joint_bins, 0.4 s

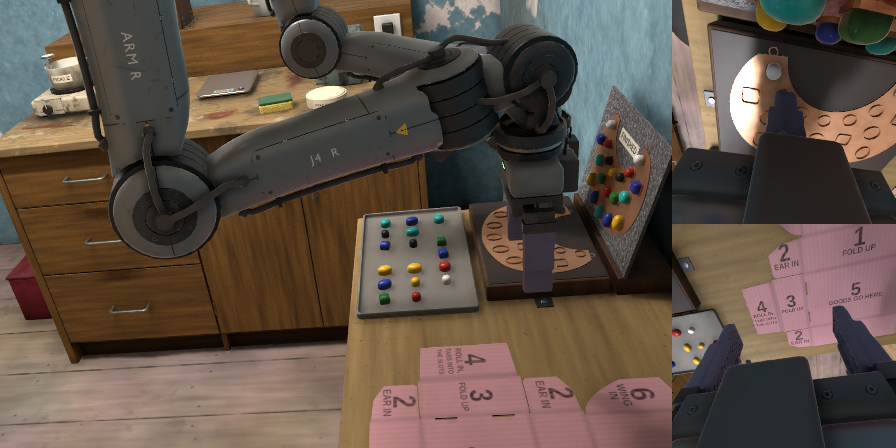R joints -10 4 -15 115 5 -104 10, 359 -173 200, 0 0 -100, 0 -100 0, 94. L joints 5 0 -6 76 -7 -81 13, 450 198 57, 0 0 -100, 0 -100 0, 0. Torso joints 726. Base. Camera 247 -813 609, -13 87 -48, 99 7 -13

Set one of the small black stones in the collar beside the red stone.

128 128 128 127 128 129 128 255 99 129 124 165 136 119 138 60 129 128 128 128
